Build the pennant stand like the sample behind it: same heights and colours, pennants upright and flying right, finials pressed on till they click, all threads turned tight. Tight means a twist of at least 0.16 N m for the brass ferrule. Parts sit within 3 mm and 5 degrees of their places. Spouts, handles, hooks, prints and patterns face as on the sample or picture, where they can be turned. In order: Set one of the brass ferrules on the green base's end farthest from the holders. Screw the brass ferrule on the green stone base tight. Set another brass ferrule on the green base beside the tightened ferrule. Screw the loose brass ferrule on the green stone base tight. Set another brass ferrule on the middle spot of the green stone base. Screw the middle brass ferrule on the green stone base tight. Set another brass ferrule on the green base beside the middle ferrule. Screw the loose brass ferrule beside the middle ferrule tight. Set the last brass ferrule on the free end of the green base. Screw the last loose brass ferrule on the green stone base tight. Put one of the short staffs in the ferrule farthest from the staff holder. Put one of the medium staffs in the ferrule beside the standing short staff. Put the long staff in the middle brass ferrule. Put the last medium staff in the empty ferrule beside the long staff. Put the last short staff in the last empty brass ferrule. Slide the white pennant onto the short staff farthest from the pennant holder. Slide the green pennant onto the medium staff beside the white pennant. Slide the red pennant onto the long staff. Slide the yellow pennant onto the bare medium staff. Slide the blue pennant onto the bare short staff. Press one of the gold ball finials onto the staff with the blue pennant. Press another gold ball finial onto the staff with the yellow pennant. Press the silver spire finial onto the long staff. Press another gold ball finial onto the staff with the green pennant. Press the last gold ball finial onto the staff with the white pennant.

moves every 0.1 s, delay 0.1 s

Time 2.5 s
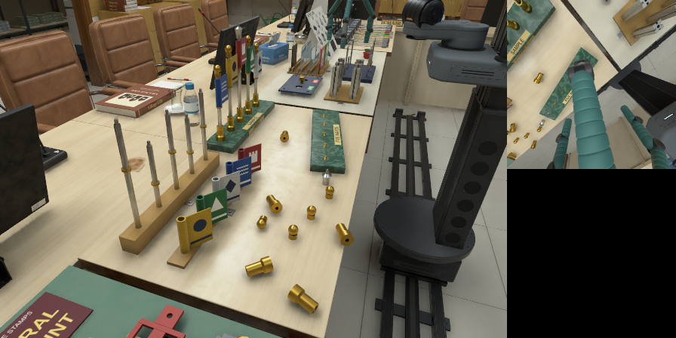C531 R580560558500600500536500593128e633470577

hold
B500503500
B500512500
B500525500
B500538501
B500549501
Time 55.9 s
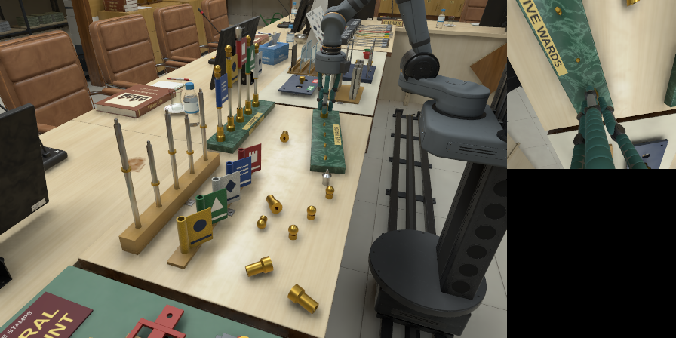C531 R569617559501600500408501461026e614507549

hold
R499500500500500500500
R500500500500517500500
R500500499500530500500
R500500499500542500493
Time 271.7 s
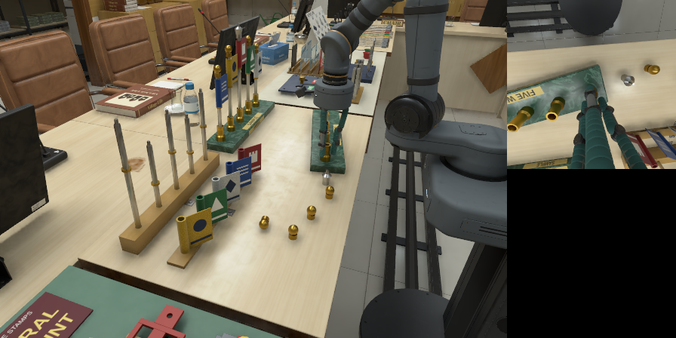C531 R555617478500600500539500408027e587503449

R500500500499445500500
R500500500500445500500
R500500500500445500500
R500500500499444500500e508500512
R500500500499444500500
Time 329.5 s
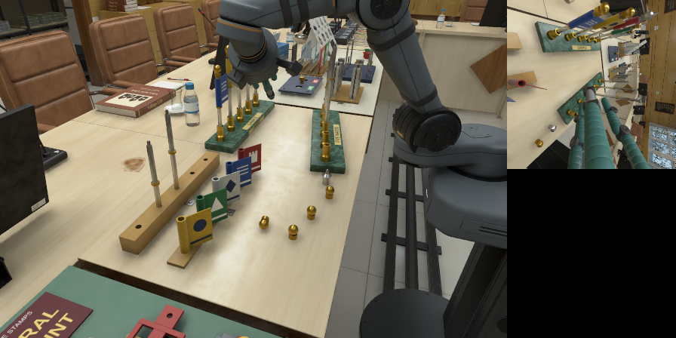C531 R506569467514562577460432562042e554515417

R459508462500481501500
R459508462501482501500
R459508462502482501500
R458508462502481501500
R458507462503481501500
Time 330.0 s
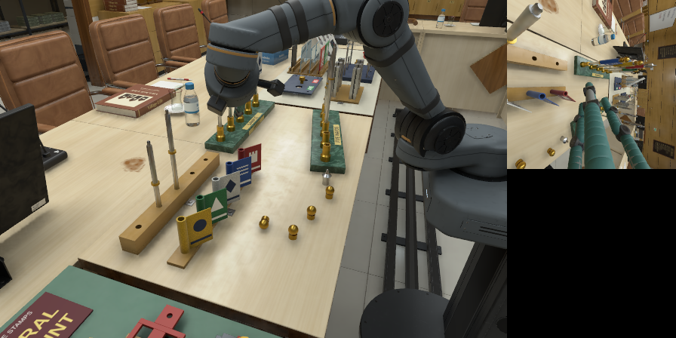C531 R486573448490560579444431546042e550519408

R459507462504482501500
R460507463504482502500
R462507465504483502500
R470505473503487501500
R479503482503491501500
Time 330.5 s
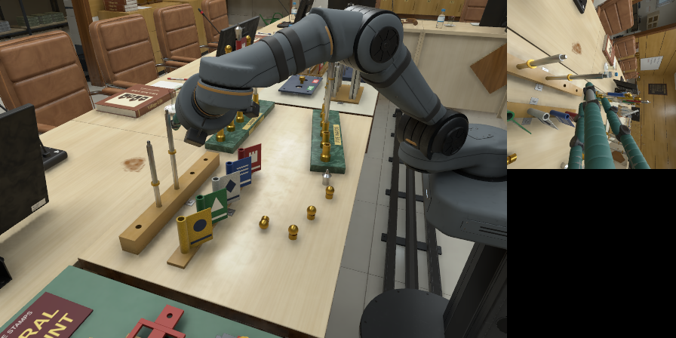C531 R466577429465555576435428522042e545526397

R488501491502494501500
R495500497
hold
hold
hold
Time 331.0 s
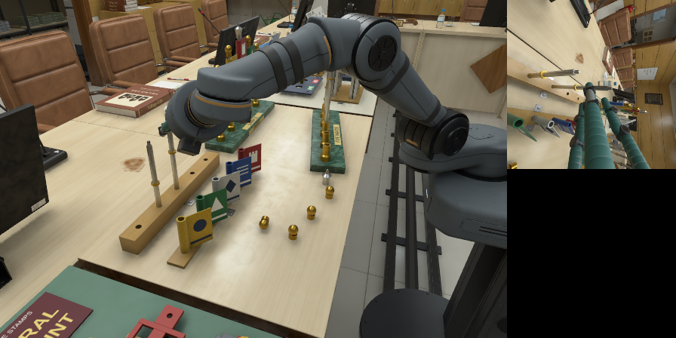C531 R461578425459553574434427515042e544528394

R500500500
hold
R498503504
R496506509
R492510516499500500500
R490512519
R490512519
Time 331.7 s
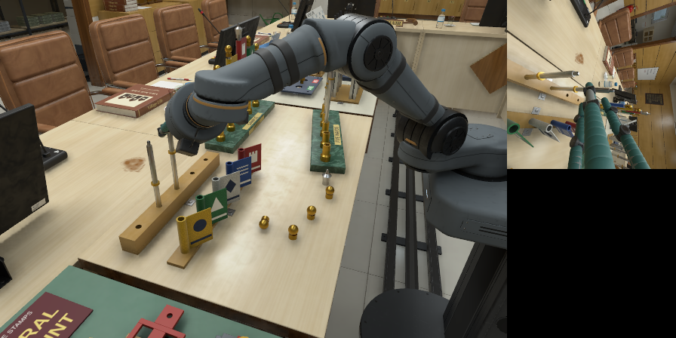C531 R459580428459553574434427516042e542529397

R492511516
R494508511
R496505508
R497503503
R499501501
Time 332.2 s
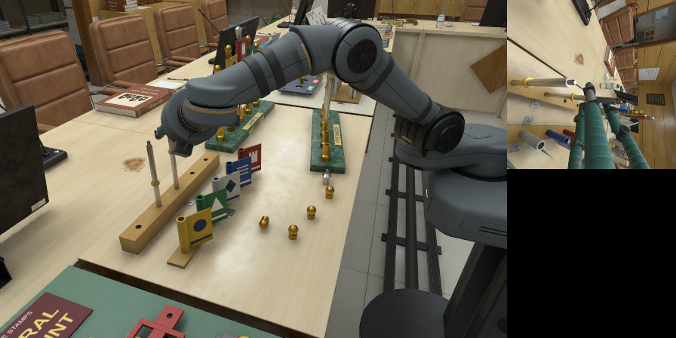C531 R455585436459553574434427516042e539531401

hold
R500499500500500500472
R500500500
hold
hold
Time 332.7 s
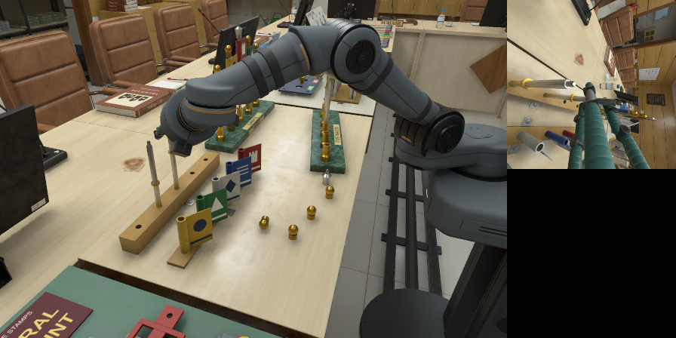C531 R455585436459553574434427516042e539531401

hold
hold
hold
hold
hold
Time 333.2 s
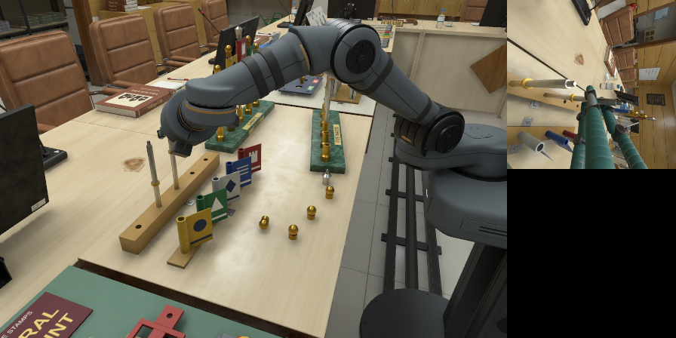C531 R455585436459553574434427516024e539531401

hold
hold
R500500500500500500494
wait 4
R500491500
R500482500
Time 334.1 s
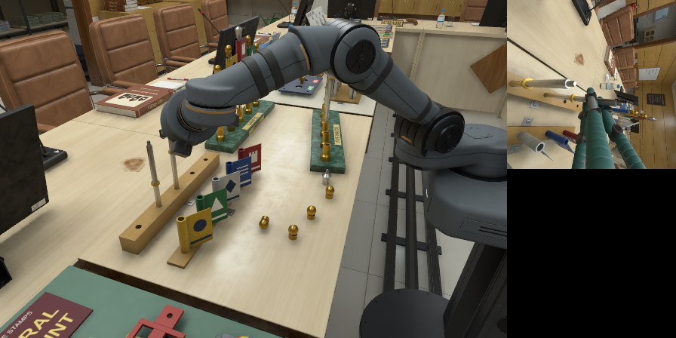C531 R455585436459553574434427516019e539531401

R501470500
R500464500
R500467500
R500477501
R499487500
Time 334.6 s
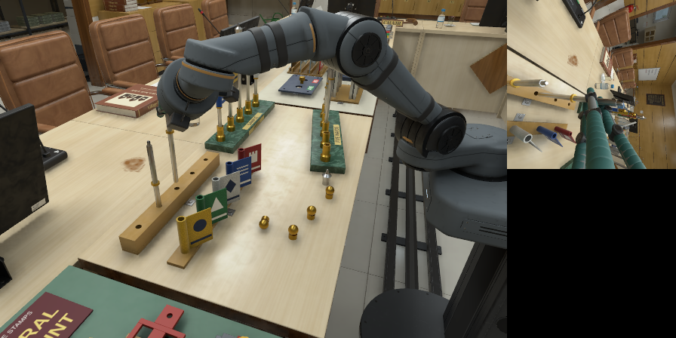C531 R455570436459554574434427517019e541529401

R500494500
hold
R500499500
hold
hold
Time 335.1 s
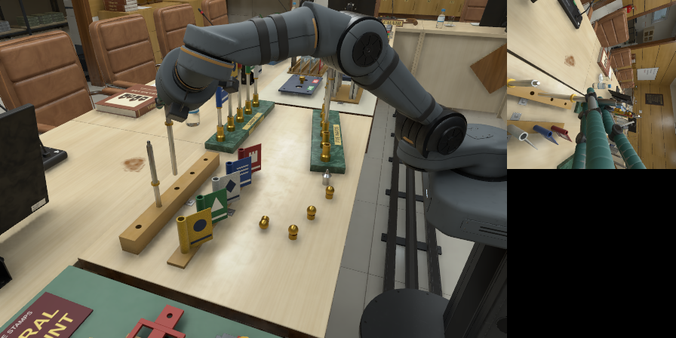C531 R455567436459553574434427516019e541529401

B500499500
B500493500
B500481500
B500467501
B500454501
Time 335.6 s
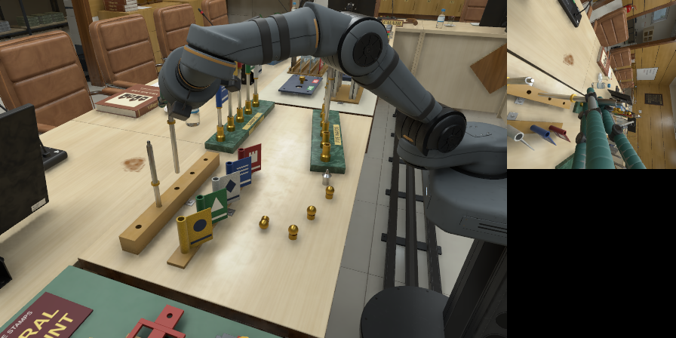C531 R457567440459553574434427516019e542529404

B500445501
B500439501
R500500500 B500437501
B500438501
B500443500
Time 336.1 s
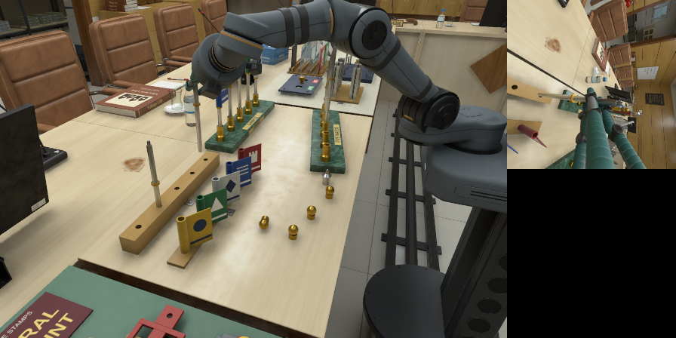C531 R468567469459553574434427516019e553529431

B500450500
B500461501
B500473501
B500487500
hold
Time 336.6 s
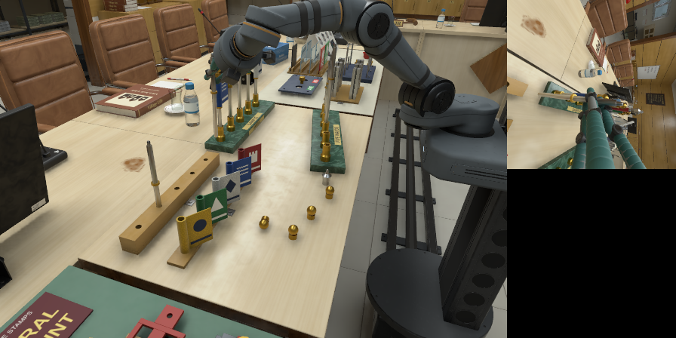C531 R476567490458554573434427516019e562529455

hold
hold
hold
hold
hold
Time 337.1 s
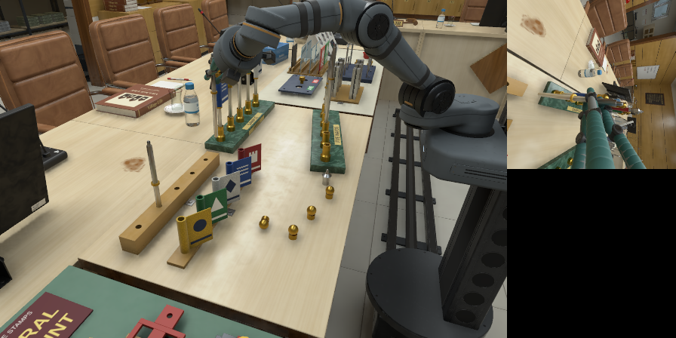C531 R476567489459553574434427516019e562529454

hold
R508499501500503500500
R519498503499506500500
R533497505499509500500
R545496506499512499500
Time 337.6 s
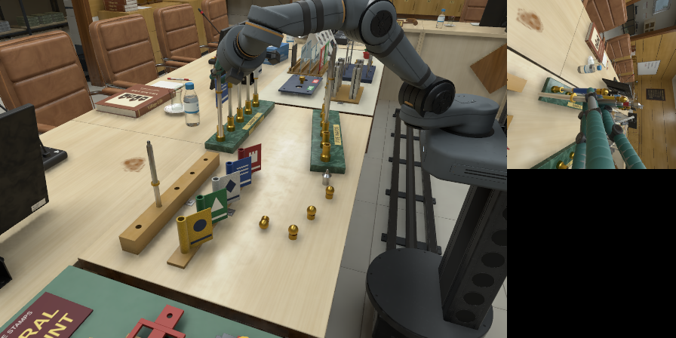C531 R483567490464554576435427521019e565525454

R552495506498514499500
R554496507498516499500
R556496507499517499500
R556496507499516499500
R556496507499516499500
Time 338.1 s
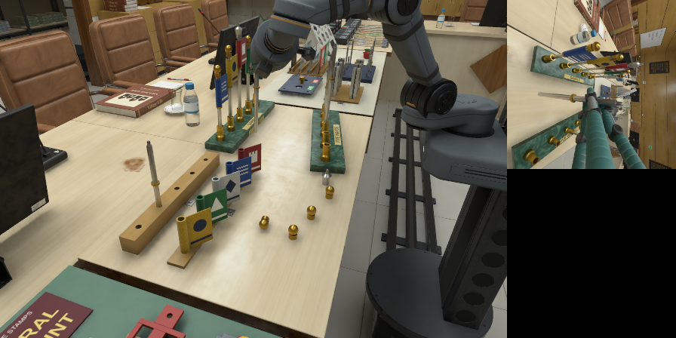C531 R512564493485556581443428539019e577515455

R556496507500516499500
R555496506501516499500
R556496506501517499500
R556496506501517499500
R554496506501516499500
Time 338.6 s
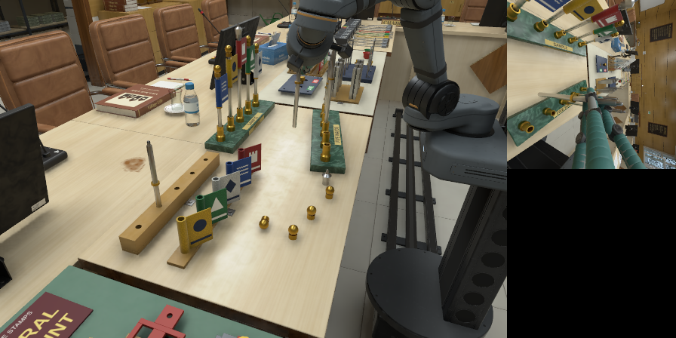C531 R541562497508556583455428553019e588509458

R551498505501515499500
R544502505502514499500
R528508503502512499500
R513513501501508499500
R504512500500505499500
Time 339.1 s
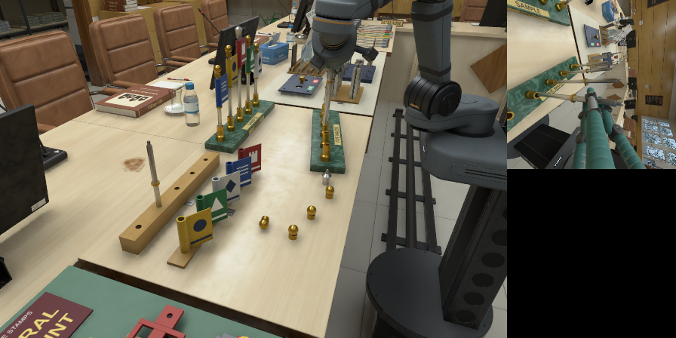C531 R559564499525553581466427559019e593507459

hold
R500501499
hold
hold
hold
R500501500
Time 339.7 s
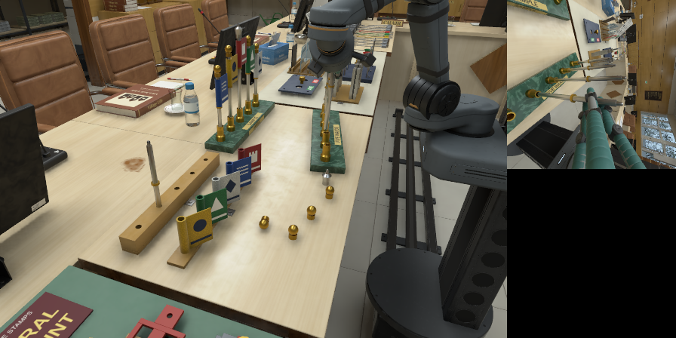C531 R560566498528553580467427560019e591508459

R501503500
R501505500
R501505500499500500500
R501505500
R501505500
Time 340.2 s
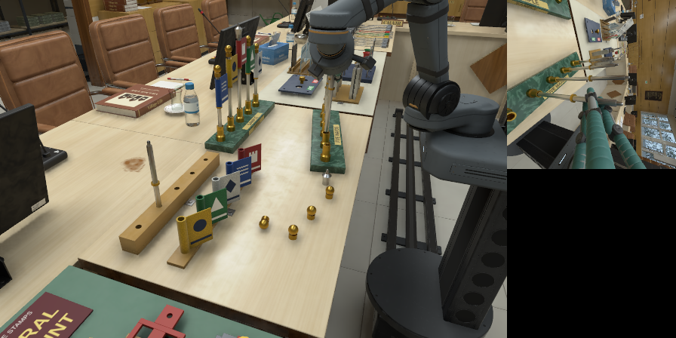C531 R560568498528554580467427561019e591508459

R500505500
R500505500
R500505500
R500506499
R500505499
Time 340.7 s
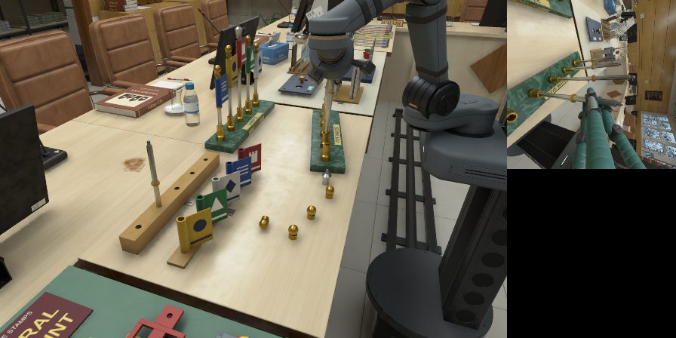C531 R560571499528553580467427560019e590508459

R500505500
R500505500
R500505500
R500505500
R500505500
